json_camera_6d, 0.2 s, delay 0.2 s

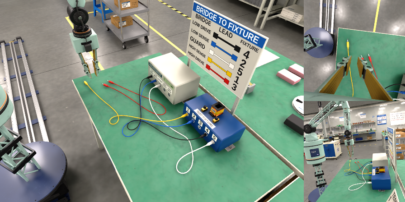R -340 -163 1198, 0 71 70, 87 -34 34, 28. Base. Camera 841, 1 -71 -71
{"arm": {"position": [-0.340, -0.163, 1.198], "rotation": [-0.486, -0.613, 0.624, 0.874, -0.344, 0.343], "gripper": 0.028}, "base": [0.000, 0.000, 0.000]}

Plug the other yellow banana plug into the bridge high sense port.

{"arm": {"position": [-0.412, -0.181, 1.238], "rotation": [-0.616, -0.560, 0.554, 0.788, -0.429, 0.441], "gripper": 0.028}, "base": [0.000, 0.000, 0.000]}
